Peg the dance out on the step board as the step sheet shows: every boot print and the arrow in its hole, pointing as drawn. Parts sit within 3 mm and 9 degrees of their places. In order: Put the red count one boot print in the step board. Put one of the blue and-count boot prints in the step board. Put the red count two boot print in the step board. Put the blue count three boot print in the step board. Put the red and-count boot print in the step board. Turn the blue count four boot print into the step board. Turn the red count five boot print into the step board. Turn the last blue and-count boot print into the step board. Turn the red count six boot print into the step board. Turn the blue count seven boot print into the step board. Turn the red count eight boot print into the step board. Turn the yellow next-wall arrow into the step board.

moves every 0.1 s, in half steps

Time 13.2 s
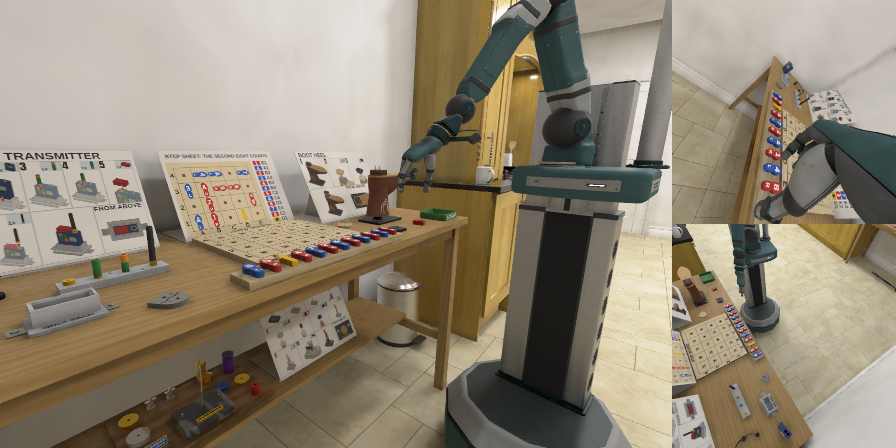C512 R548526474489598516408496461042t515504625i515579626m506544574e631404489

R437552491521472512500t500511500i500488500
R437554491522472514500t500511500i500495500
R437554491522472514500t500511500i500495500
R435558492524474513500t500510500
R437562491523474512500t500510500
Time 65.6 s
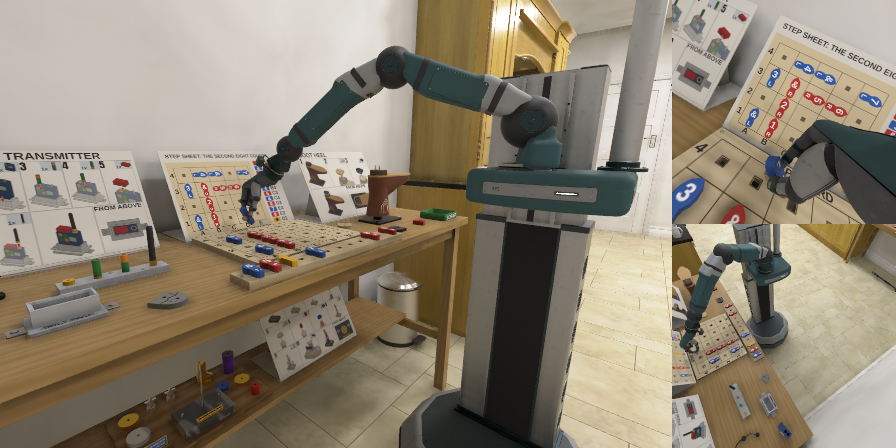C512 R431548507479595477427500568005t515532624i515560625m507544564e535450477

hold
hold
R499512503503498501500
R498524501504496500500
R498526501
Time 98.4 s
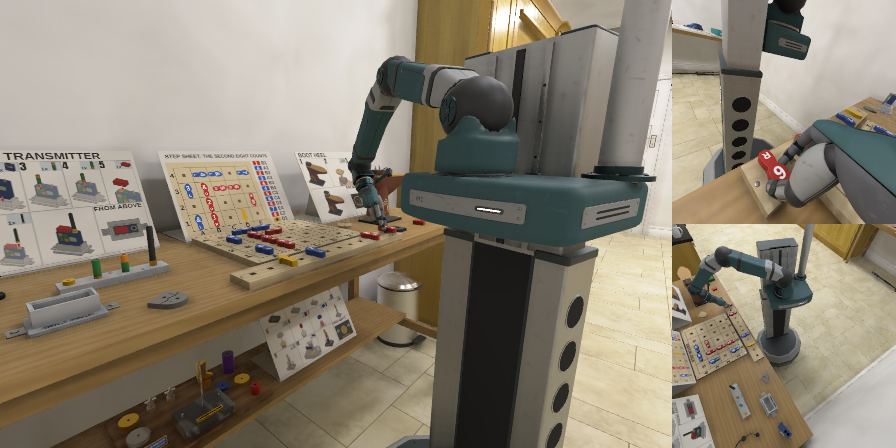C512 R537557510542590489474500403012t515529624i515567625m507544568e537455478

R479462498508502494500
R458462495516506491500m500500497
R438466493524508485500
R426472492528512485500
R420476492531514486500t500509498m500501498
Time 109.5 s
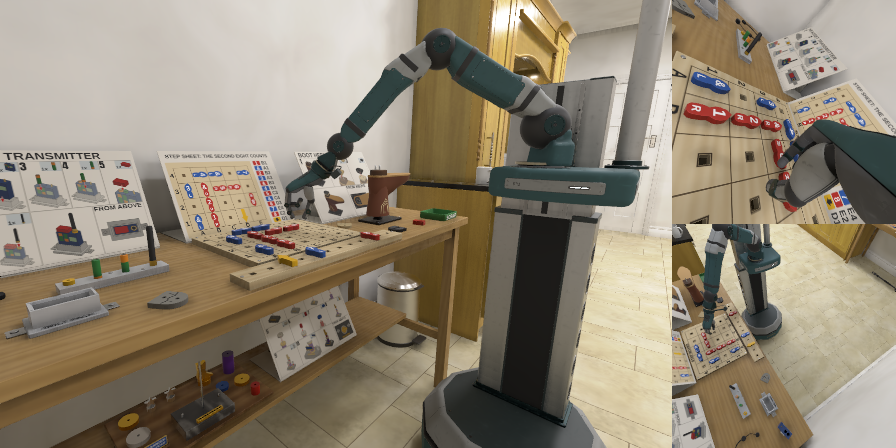C512 R471548498494599514400495496011t515528624i515565625m506543575e565436489

R524496421516468502500
R522496422514468502500
R523498424515468504500
R525500423515468504500
R526502422515468504500
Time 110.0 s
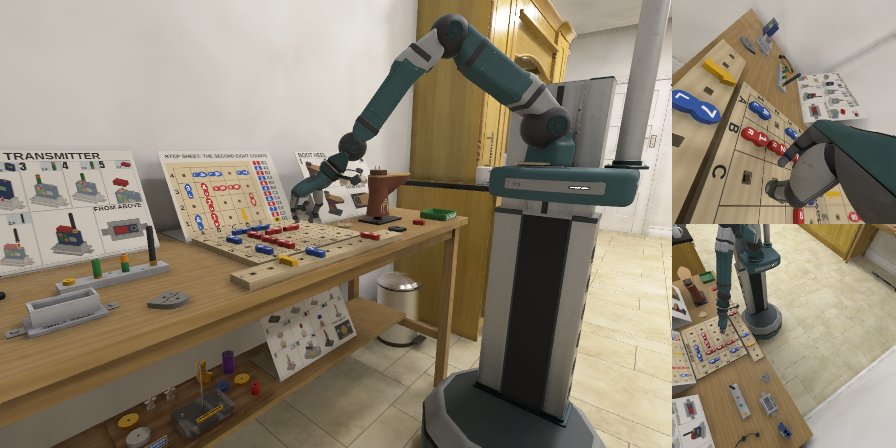C512 R477547479485596525406494467012t515527624i515566625m506543575e568431480

R525502423515468504500
R523504424515468504500
R524506426515468504500
R525506425516468506500
R525510425516468506500
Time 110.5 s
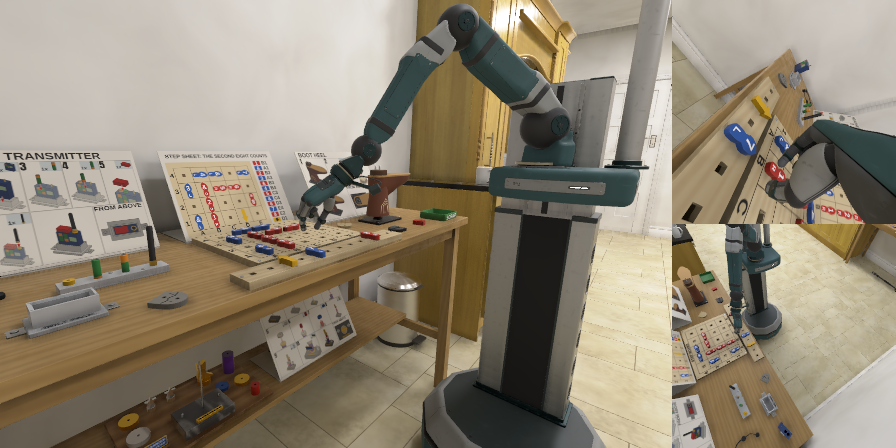C512 R483548461472590533420497440012t515527624i515566625m506543575e570429471

R524514428514470507500
R521522436511474506500
R518526448509478505500
R512520468506488504500
hold
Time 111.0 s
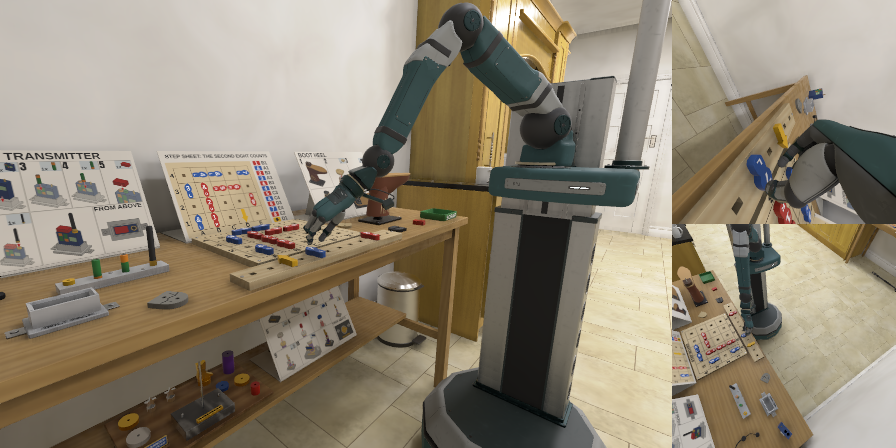C512 R487553449462586535432500427012t515527624i515566625m506543575e570431464

R500500496500498500500
hold
hold
R500518500
R500536500
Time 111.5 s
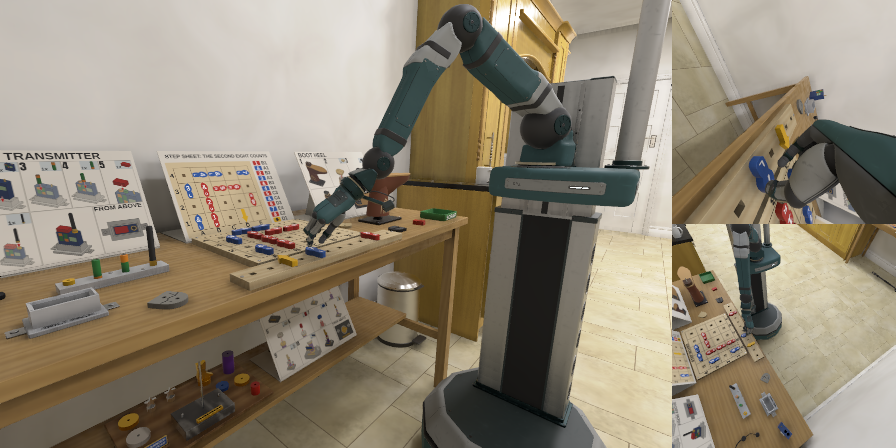C512 R487555448462586535432500427012t515527624i515566625m506543575e569432463

R500536500
R500522500t500505500i500496500
R502510499
R500504500i500496500
Rt500499500i500495500
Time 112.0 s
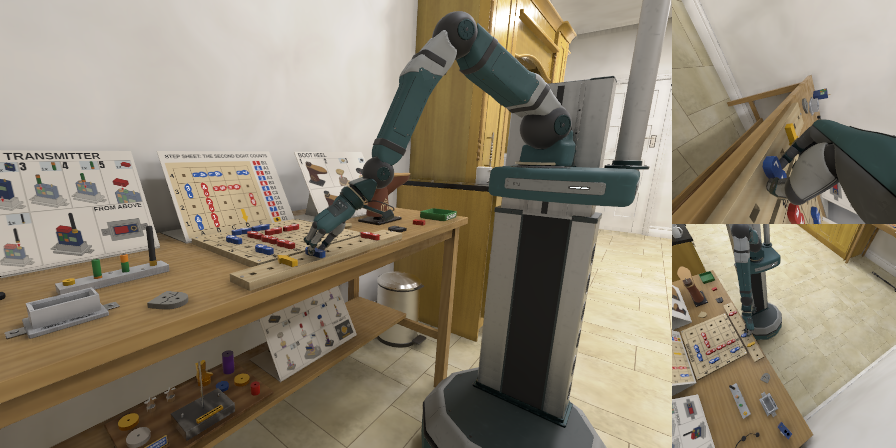C512 R487560448462586535432500427007t515531624i516562625m506543574e566436463

Ri500495500
Rt500502499i500498499
Rt501508498i501496498m500500498
Rt501512497i501493497m500500497
R500496500i501492497m500500497
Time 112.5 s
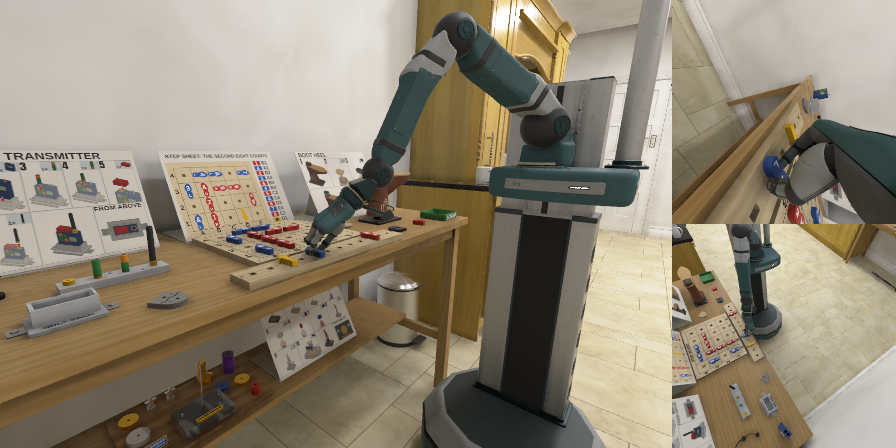C512 R487560448462586535432500427005t515532624i516560625m506544572e566436463

R500490500i501491497m500500497
R500478500m500500497
R499466503498502501500m500500497
R495454513497506499500m500500497
R492446530497510497500
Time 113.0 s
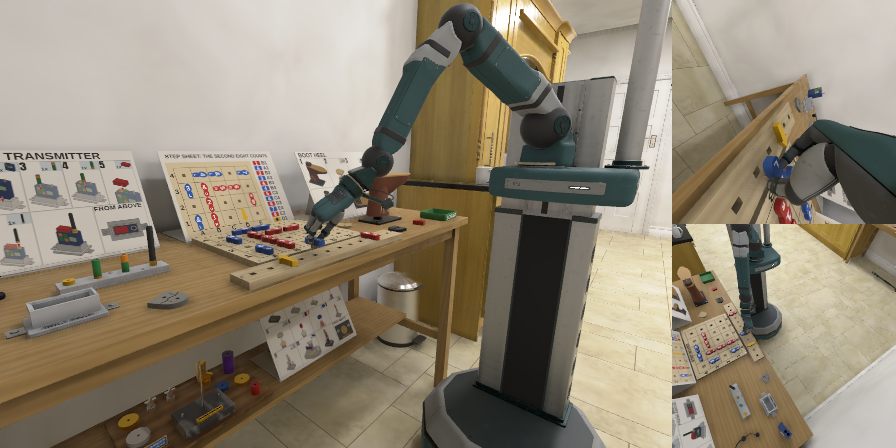C512 R486552450463586535430499428005t515532624i516560625m507544568e570431464

R483434549494516496500m500500497
R477424565493522494500
R475418575492524493500m500500497
R474418580490526493500
R471422581490526493500
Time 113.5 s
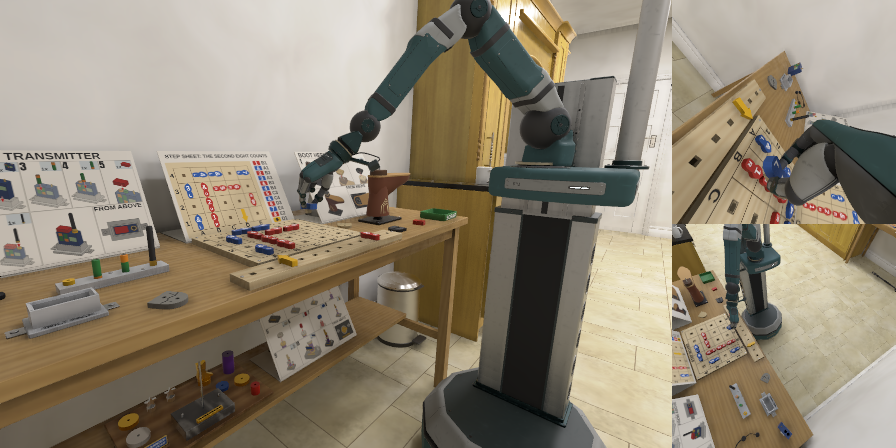C512 R481532467475590534417498444005t515532624i516560625m507544564e578422473

R473430580491526495500m500501498
R475446575491522495500
R480462562494518496500
R488482536497510497500
R496494515
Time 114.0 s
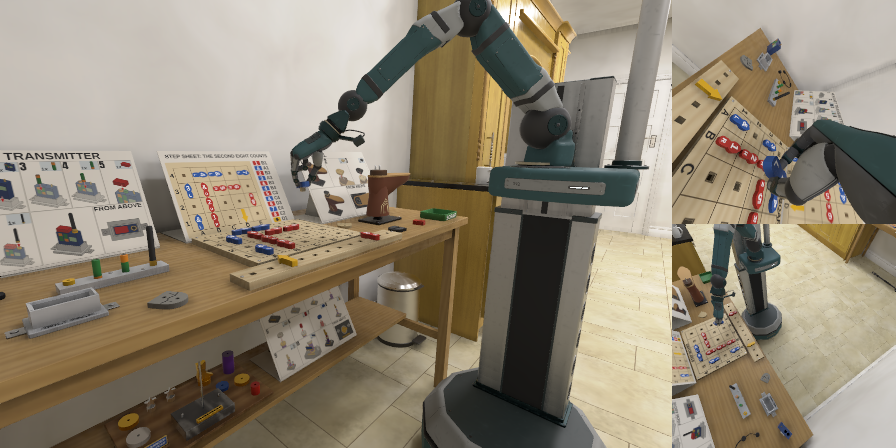C512 R476521481483593533409499458006t515532624i516560625m507545563e580419479

hold
hold
hold
hold
B502500500
B508500500
